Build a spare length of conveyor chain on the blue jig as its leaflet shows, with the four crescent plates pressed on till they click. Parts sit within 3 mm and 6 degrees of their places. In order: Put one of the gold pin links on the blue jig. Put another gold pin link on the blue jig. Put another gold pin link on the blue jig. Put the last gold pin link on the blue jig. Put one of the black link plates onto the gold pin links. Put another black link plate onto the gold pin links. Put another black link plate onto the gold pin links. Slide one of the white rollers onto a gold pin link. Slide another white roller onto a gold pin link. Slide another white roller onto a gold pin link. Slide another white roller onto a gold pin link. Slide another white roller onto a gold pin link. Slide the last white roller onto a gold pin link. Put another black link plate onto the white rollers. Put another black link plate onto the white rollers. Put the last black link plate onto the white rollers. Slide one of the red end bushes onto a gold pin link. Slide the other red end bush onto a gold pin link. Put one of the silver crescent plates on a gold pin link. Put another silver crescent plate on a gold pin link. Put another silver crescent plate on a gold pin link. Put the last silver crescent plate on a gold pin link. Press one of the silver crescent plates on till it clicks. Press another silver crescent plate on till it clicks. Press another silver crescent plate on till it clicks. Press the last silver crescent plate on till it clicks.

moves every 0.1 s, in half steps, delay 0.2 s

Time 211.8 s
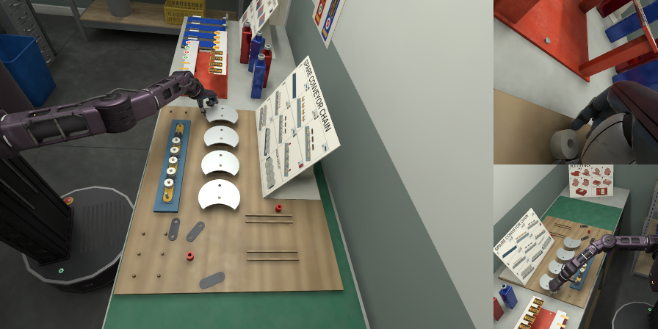C552 R481671450523597488548500588023t512515604i512564606m505536562r492534556l482533550e429617377

Rt500504500i500493499
Rt500504500i500494500
Rt500501500i500498500
Rt501506499i501495499m500500499r500500498l500500499
Rt501507498i501493497m500500497l500500498
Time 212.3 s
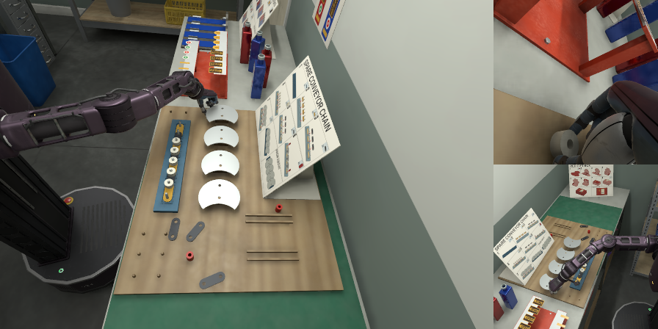C552 R481671450523597488548500588014t512519605i512556606m506536562r492534556l482533550e429617377

Rt501510498i501491498r500500497
Rm500500497l501500498
Rm500500497r500500498l501500498
Rr500500498
Rm500500497r500500498l500500498
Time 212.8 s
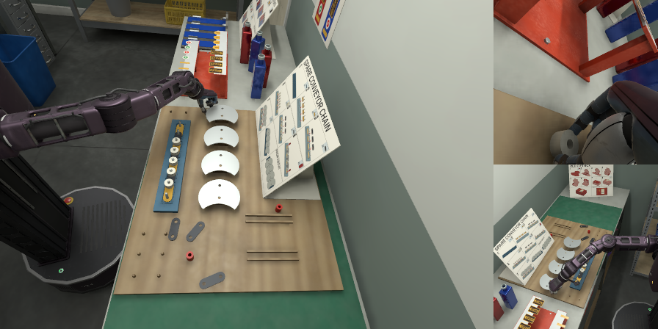C552 R481671450523597488548500588013t513521604i512555606m506537558r492534552l483533547e429617377

R497498501
R495496502m500500498r499500498l500500498
R490496504
R487494505
R486492507
R487486505m500501499r500501499l500501499
